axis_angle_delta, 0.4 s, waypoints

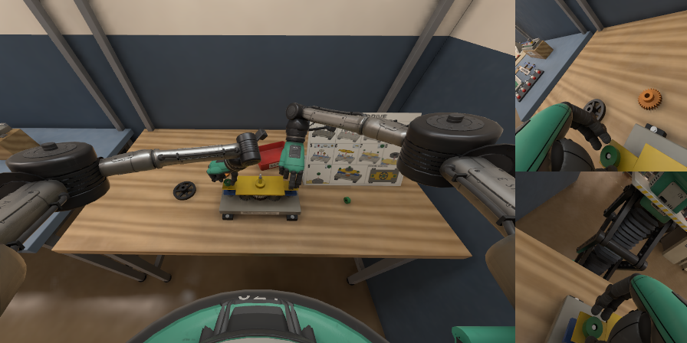R 463 -124 139, 0 -1 -100, -99 16 0, 26, tips 16 26 124, 24 67 126, 7 68 125, -10 43 56, -22 42 51. L 465 107 139, -1 1 -100, -50 -87 0, 26, tips 15 -25 125, 24 -66 125, 6 -67 126, -10 -42 56, -22 -42 51. Base. Head 0 47. Camera 90 0 605, 66 0 -75, 0 -100 0

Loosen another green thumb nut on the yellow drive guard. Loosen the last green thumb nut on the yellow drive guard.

right position: 0.0 0.0 0.1; rotation: -0.01 -0.01 -1.00 45.7; gripper: 3.5; thumb: -0.1 -0.4 0.0; index: 0.0 0.6 -0.1; middle: 0.0 0.4 0.0; ring: 0.0 -0.2 0.6; little: 0.1 -0.3 0.7
left position: 0.1 0.0 0.2; rotation: -0.01 0.00 -1.00 45.7; gripper: 3.6; thumb: 0.0 0.4 -0.1; index: 0.0 -0.5 0.0; middle: 0.0 -0.5 0.0; ring: 0.0 0.2 0.6; little: 0.1 0.4 0.7
base: 0.0 0.0 0.0
head: 0.0 -0.1
